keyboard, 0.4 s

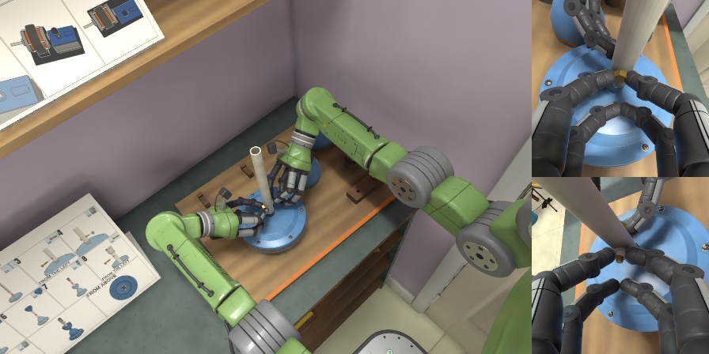R -67 818 493, -43 63 -65, -55 39 74, 8, tips 19 -12 143, 18 12 145, -18 7 145, -18 -9 145. L -118 825 457, 72 55 41, 59 -19 -78, 6, tips 18 10 146, 18 -12 146, -18 -4 145, -18 5 144. Base. Camera 1786, -10 82 57, 99 12 0

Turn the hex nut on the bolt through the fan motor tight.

R> z20 thumb -1 -10 4 index 0 9 2 middle 0 11 1 ring 0 -9 1 L> x6 index 1 0 -1
